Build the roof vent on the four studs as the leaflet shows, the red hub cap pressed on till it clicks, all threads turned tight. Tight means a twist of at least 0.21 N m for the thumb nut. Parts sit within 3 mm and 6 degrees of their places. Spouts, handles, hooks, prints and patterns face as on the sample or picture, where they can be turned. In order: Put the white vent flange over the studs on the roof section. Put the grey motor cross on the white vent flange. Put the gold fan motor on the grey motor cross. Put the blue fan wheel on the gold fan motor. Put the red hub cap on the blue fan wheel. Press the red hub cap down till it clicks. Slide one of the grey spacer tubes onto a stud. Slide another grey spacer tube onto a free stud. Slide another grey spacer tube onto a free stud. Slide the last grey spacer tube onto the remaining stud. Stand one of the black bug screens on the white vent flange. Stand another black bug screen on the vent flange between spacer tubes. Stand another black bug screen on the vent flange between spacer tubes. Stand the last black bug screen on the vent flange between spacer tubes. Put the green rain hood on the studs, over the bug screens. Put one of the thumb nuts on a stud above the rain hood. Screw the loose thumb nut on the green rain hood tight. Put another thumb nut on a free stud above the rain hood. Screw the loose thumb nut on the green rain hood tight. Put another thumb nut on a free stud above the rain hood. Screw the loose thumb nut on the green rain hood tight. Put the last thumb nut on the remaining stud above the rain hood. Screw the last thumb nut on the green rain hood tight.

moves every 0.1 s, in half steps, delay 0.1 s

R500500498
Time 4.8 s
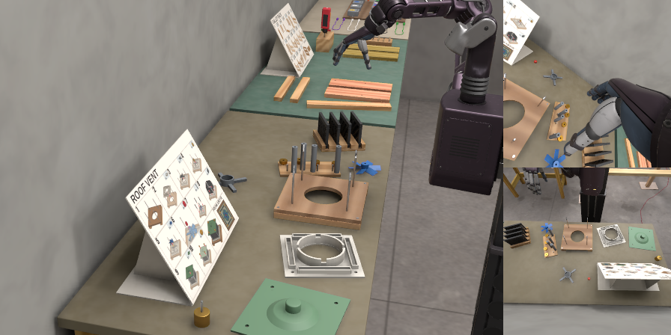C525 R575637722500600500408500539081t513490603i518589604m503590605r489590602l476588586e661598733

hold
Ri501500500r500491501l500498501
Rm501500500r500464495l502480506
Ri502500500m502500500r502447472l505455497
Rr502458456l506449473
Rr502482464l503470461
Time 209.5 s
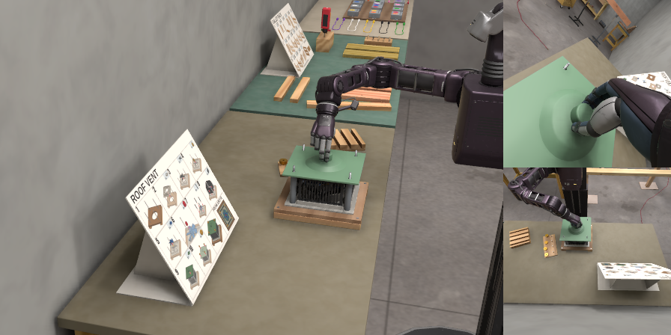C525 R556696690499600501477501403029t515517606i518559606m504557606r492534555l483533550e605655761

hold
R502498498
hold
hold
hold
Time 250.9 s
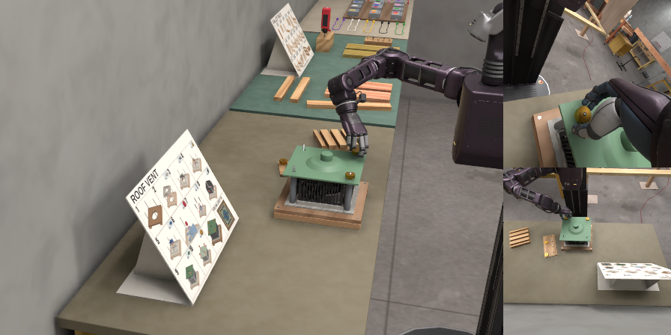C525 R581699704500600502539502408035t513515605i519563605m504562605r492534555l482533550e614650772

R530502524m501500500
R518502523498500498500i500499500
R482502511
R451500487498500500500
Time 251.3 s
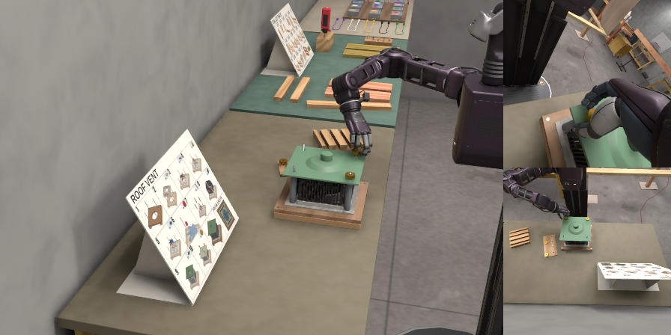C525 R584699708501600501539500408033t513517605i520562605m505563606r492534555l482533550e617650775

R442500469m499496499
R458500462m499493499
R484500462e478496475
R520500473m500499500e497490496
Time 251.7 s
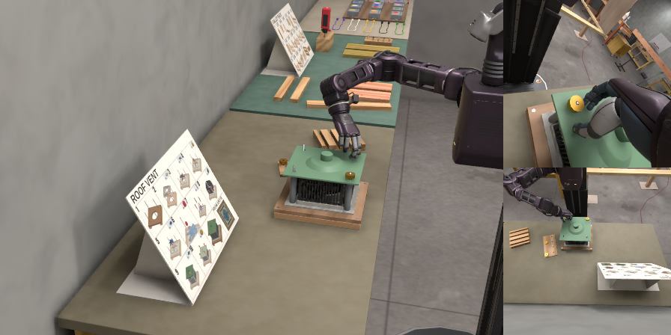C525 R575699703501600500539500408033t513517605i520562605m505561605r492534555l482533550e611652769

R547498489m500501500
R560498507
R557498525
R542500534t506505500
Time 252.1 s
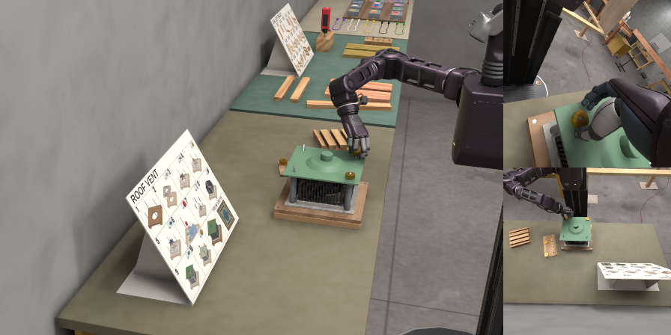C525 R583699702500600500539500408038t507511605i520562605m505562605r492534555l482533550e613650771

R518498534t505507499
R481498523500500498500t501503499
R453500508t500501500
R443500487t499499500e467500469
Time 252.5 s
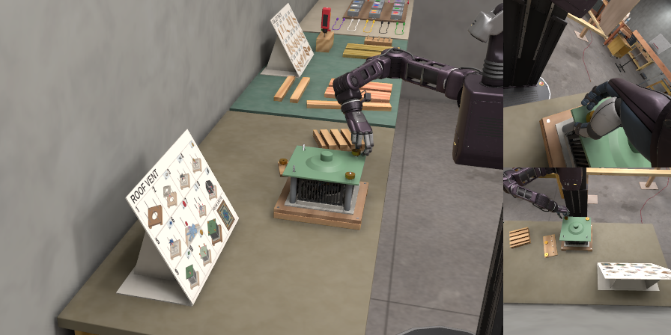C525 R584699708501600500539500408032t513518604i520562605m505562605r492534555l482533550e618651776

R442500469e461496462
R460502462m499493499e463496461
R484502462i499495499m500498499
R520500473
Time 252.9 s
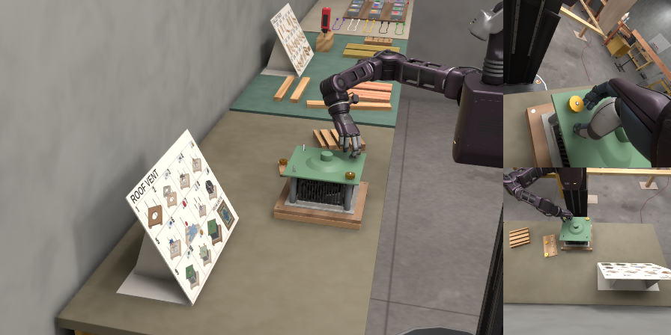C525 R575699703501600500539499408032t512517604i520562605m505561605r492534555l482533550e611651769

R547496489m500501500
R558498509i500501500
R557498525
R542500534t507504500
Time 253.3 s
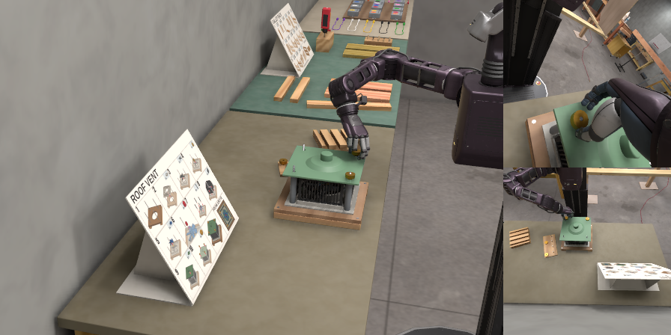C525 R583699702500600500539500408037t506512604i520561605m505562605r492534555l482533550e613651771

R518498534t507507500e528496526
R481498523t502502500
R455500507
R443500487t499500500
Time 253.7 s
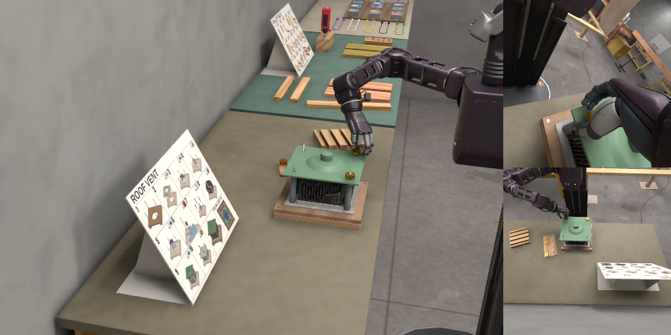C525 R584699708501600500539500408032t514517604i520562605m505563605r492534555l482533550e618650776

R443500471
R458502462i500498500m499493499
R484502462i499495500m500497500
R520500473m500499500e497492496
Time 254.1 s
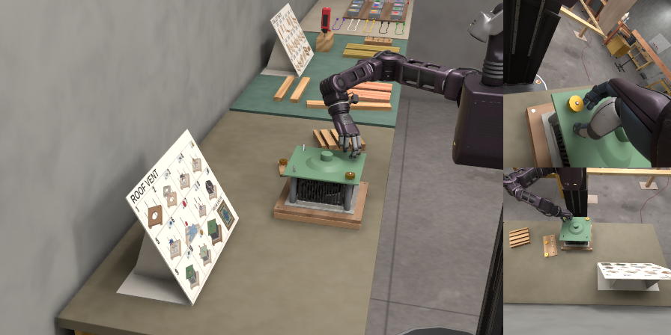C525 R575699703501600500539499408032t513517604i520562605m505561605r492534555l482533550e611651769

R549498488m500501500e520490521
R560498509e534492537
R557498525
R542500534
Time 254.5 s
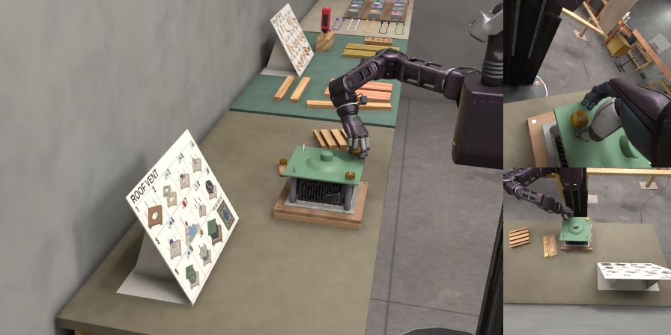C525 R583699702500600500539500408037t507512604i520561605m505562605r492534555l482533550e613650771

R518500534t506507500
R483500523t502502500
R454500505
R443500487t499499500
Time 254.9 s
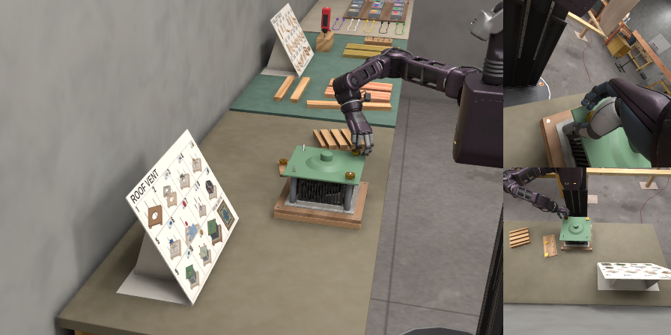C525 R584699708501600500539500408032t513518604i520561605m505562605r492534555l482533550e618651776

R443500471
R458500464m499494499e466494463
R484500462
R520498473m500499500
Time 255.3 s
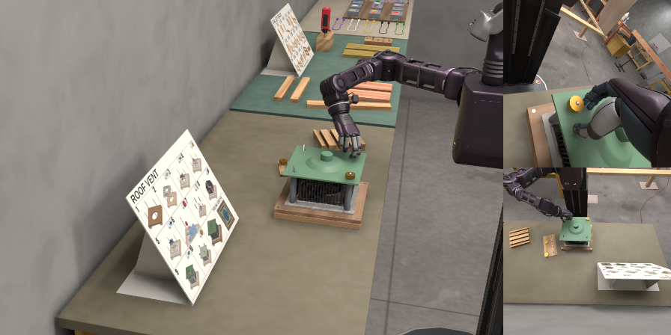C525 R575699703501600500539499408033t513517604i520562605m505562605r492534555l482533550e611651769

R549498488
R558498509
R557500525
R542500534t506505500
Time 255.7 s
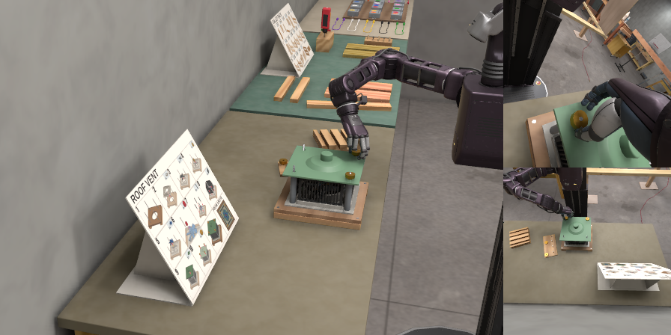C525 R583699703500600500539500408037t507512604i520561605m505561605r492534555l482533550e613650771

R518500534t506507500
R481500521t502502500e502498502
R454500505t500501500e481494483
R443498487t499499500e467498469
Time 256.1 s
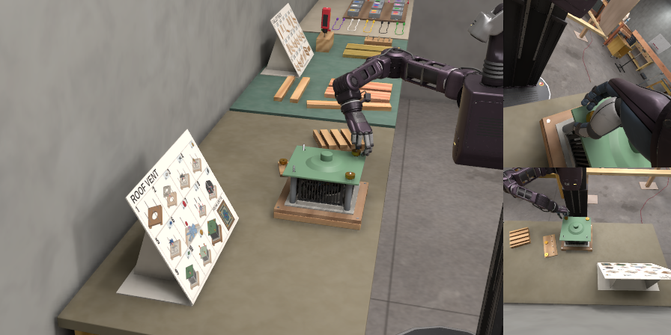C525 R584699708501600500539499408032t514518604i520561605m505562605r492534555l482533550e618651776

R443500471e461502462
R458502464m499494499
R484500462m500498500
R520498473
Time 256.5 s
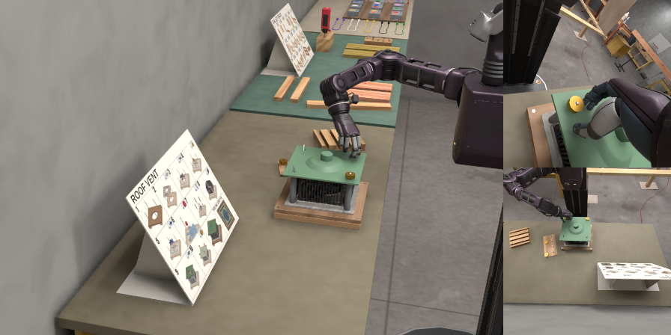C525 R575699703501600500539499408032t513517604i520562605m505561605r492534555l482533550e611651769

R549498488m500501500
R558498509
R557500525
R542500532t506505500
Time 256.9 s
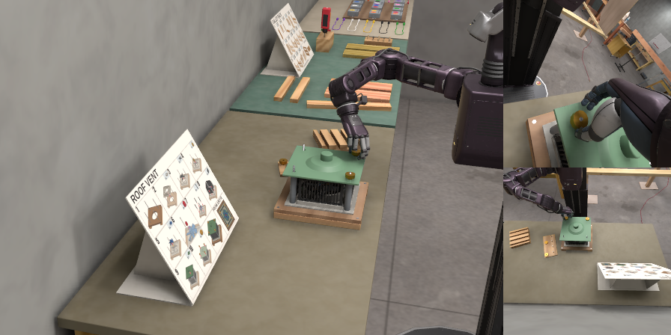C525 R583699703500600500539500408038t507511604i520561605m505562605r492534555l482533550e613650771

R518498534t506507500e528496526
R481498523t501502500
R453500508
R443502485
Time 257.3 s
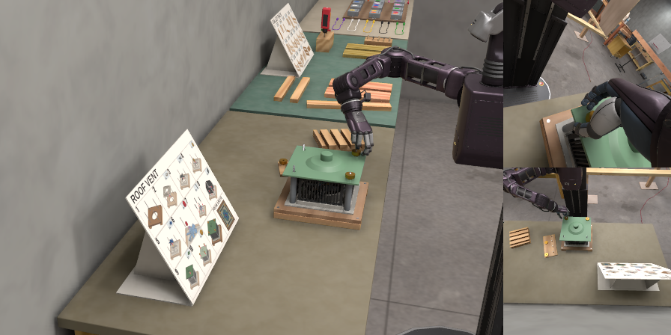C525 R584699708501600500539500408032t513518604i520561605m505563605r492534555l482533550e618650776

R443500471m499496499
R455500471m499493499
Rm500498500
R495500493
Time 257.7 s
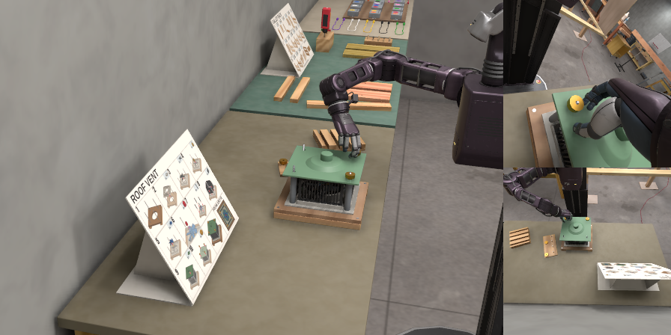C525 R575699704501600500539499408032t513517604i520562605m505561605r492534555l482533550e611651769

hold
hold
hold
hold
hold
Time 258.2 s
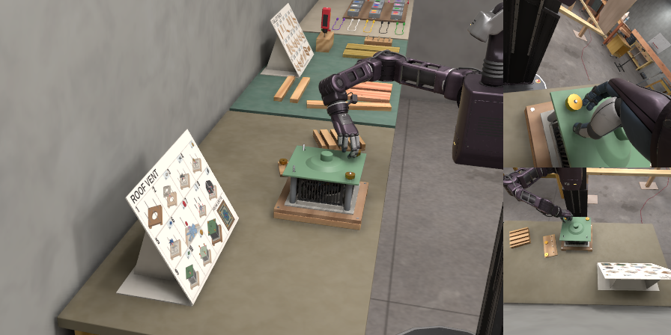C525 R574699704501600500539500408032t513517604i520561605m505561605r492534555l482533550e610651768

R502500498
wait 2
R501500496
R506500485
R514500473
R535500478e510490511
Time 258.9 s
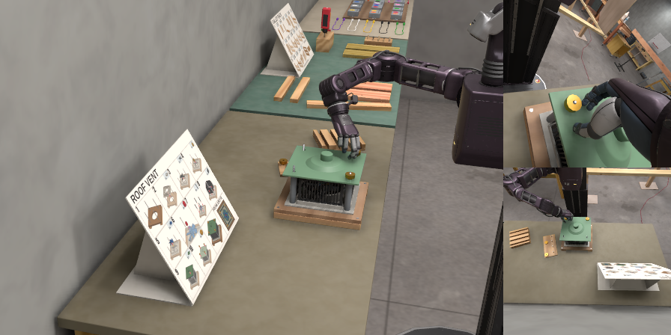C525 R575699702501600500539500408032t513517604i520561605m505561605r492534555l482533550e610651768

R554498493
R559498517
R554500532
R534498537t508506500
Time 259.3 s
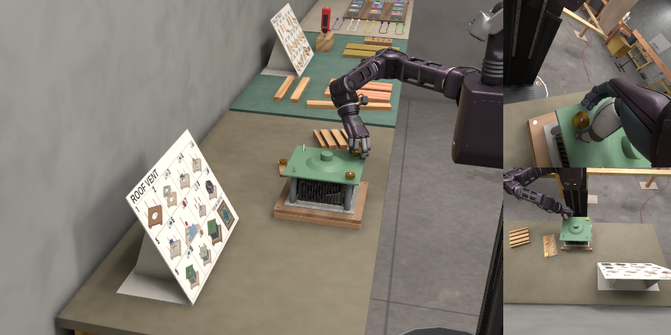C525 R583699703500600500539500408038t507511604i520561605m505561605r492534555l482533550e613650772

R505498530t505505500
R468500515t501501500
R447502498
R442500479e464500465
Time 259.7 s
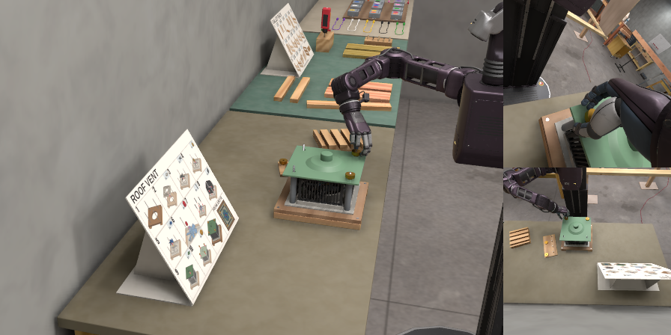C525 R583699708501600500539499408033t513517604i520561605m506564606r492534555l482533550e617651775

R448500468e461496460
R470500464m499496499e473494470
R499500466m500499500
R531498479
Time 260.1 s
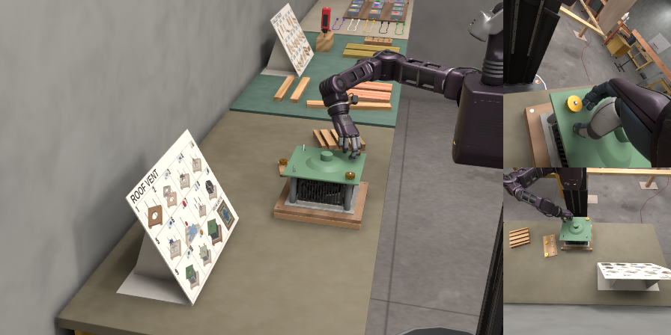C525 R575700702501600500539499408032t513517604i520562605m505561605r492534555l482533550e610651768

R554498493
R559500515
R553500530
R534500535t507506500
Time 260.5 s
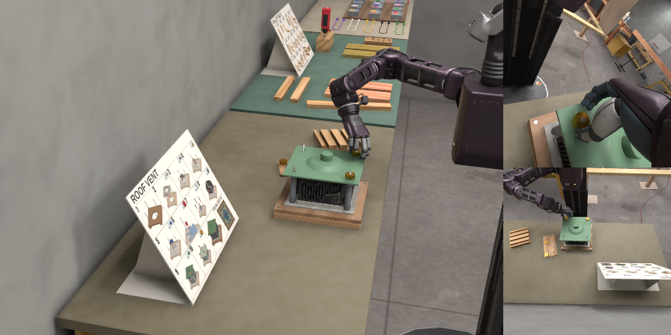C525 R583699703500600500539500408038t508511604i520561605m505561605r492534555l482533550e614650772

R505498530t504505500
R470500515t501502500e493496493
R447500498t499500500
R442500479
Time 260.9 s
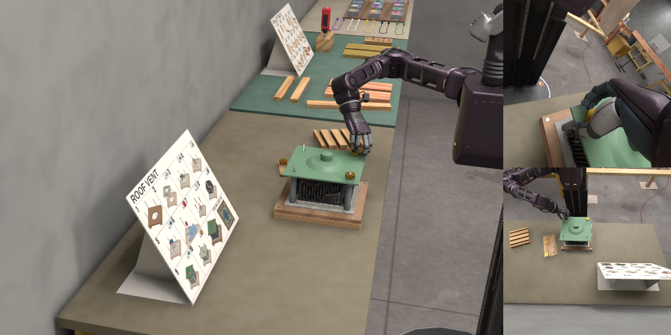C525 R583699708501600500539499408033t514518605i520561605m506564606r492534555l482533550e617651775

R446500466
R468500463m499496499
R499500466
R533498479
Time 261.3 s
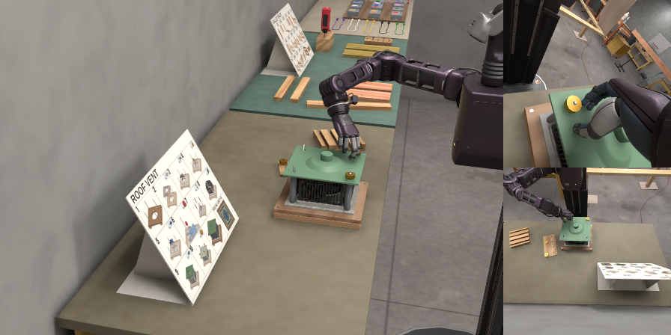C525 R575699702501600500539499408032t513517604i520562605m505561605r492534555l482533550e610651768

R554498495m500501500
R559498517e537494539
R553500530t503501500e541490540
R534500535t508506500
